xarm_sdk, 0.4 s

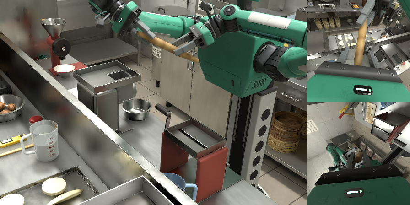R 605 82 567, -45 69 -57, 18 -55 -81, 24. L 523 124 531, 78 -40 -47, -47 -88 -2, 60. Camera 1297 1030 967, -53 -70 -48, -81 59 3
right.set_servo_cartesian([605.5, 81.9, 567.2, -125.0, 7.0, 28.2])
right.set_gripper_position(183)
left.set_servo_cartesian([522.7, 124.4, 531.1, -178.0, -61.7, -29.5])
left.set_gripper_position(460)

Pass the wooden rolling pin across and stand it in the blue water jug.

right.set_servo_cartesian([612.1, 101.1, 547.3, -129.1, 3.5, 26.0])
right.set_gripper_position(3)
left.set_servo_cartesian([491.2, 139.8, 550.8, -178.2, -61.7, -29.3])
